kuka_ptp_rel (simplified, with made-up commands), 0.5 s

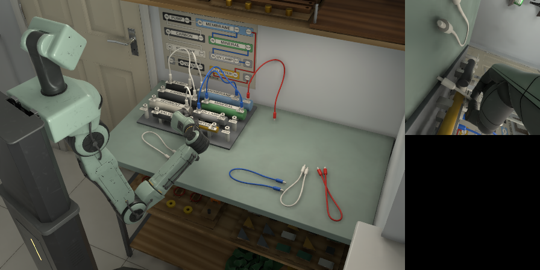R joints 12 6 114 70 -78 -130, 629 110 87, 89 33 -31, -31 94 10, 0, tips 22 46 128, 25 62 130, 8 54 76, -13 52 68. Torso joints 532. Base. Camera -414 -946 1249, 55 52 -65, 66 -75 -4

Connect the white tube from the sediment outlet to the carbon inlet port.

PTP_REL {A1 -0.22, A2 -0.03, A3 0.56, A4 -0.23, A5 0.00, A6 0.58}
GRIP(0.6)
